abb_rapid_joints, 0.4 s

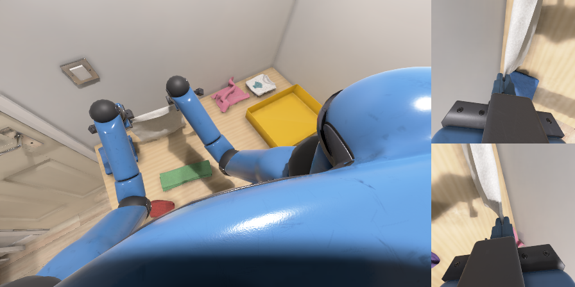R joints -16 22 104 -8 -97 -77, 623 -92 251, 50 0 -87, 87 -1 50, 5. L joints -10 21 106 -5 -97 -83, 624 142 252, 50 0 -87, -87 1 -50, 5. Torso joints 726. Base. Camera 87 -27 851, 40 -19 -89, -43 -90 0
T_ROB_R: MoveAbsJ [-16.0,22.1,104.2,-8.1,-97.3,-76.5], vmax, fine, tool0;
T_ROB_R: g_MoveTo 4.8;
T_ROB_L: MoveAbsJ [-9.7,20.7,106.4,-4.8,-97.4,-82.6], vmax, fine, tool0;
T_ROB_L: g_MoveTo 4.6;
Set_torso [725.9];
Set_base [0.0,0.0,0.0];

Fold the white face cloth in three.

T_ROB_R: MoveAbsJ [-17.2,16.4,107.2,-8.2,-96.9,-75.4], vmax, fine, tool0;
T_ROB_R: g_MoveTo 5.8;
T_ROB_L: MoveAbsJ [-10.2,15.0,109.4,-4.5,-97.1,-81.8], vmax, fine, tool0;
T_ROB_L: g_MoveTo 5.6;
Set_base [-0.2,-0.2,0.0];
